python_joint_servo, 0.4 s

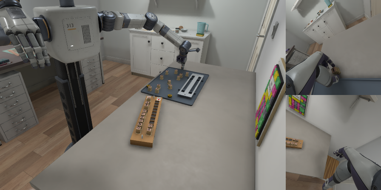R joints 99 74 -63 120 -97 93 -137, 469 -329 1261, 0 0 -100, 100 0 0, 96, tips 15 -12 123, 21 106 124, 4 106 125, -13 107 122, -28 104 102. L joints 68 82 -103 63 67 -73 121, 319 777 885, 0 0 -100, 63 -78 0, 15, tips 15 -25 124, 15 -68 125, 6 -43 74, -10 -41 67, -21 -39 60. Torso joints 771. Base. Camera 1046 -487 1434, -59 63 -50, 73 69 1
right.servo_j([1.719, 1.297, -1.103, 2.087, -1.690, 1.623, -2.386])
right.gripper.move(0.096)
right.move_thumb(0.015, -0.012, 0.123)
right.move_index(0.021, 0.106, 0.124)
right.move_middle(0.004, 0.106, 0.125)
right.move_ring(-0.013, 0.107, 0.122)
right.move_little(-0.028, 0.104, 0.102)
left.servo_j([1.194, 1.439, -1.800, 1.097, 1.176, -1.280, 2.118])
left.gripper.move(0.015)
left.move_thumb(0.015, -0.025, 0.124)
left.move_index(0.015, -0.068, 0.125)
left.move_middle(0.006, -0.043, 0.074)
left.move_ring(-0.010, -0.041, 0.067)
left.move_little(-0.021, -0.039, 0.060)
torso.move(0.771)
base.move(0.000, 0.000, 0.000)

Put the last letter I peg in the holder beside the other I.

right.servo_j([1.720, 1.296, -1.103, 2.086, -1.690, 1.624, -2.385])
left.servo_j([1.192, 1.437, -1.801, 1.094, 1.176, -1.279, 2.118])
left.gripper.move(0.005)
left.move_thumb(0.016, -0.032, 0.125)
left.move_index(0.016, -0.060, 0.125)
left.move_ring(-0.010, -0.041, 0.066)
left.move_little(-0.021, -0.039, 0.059)
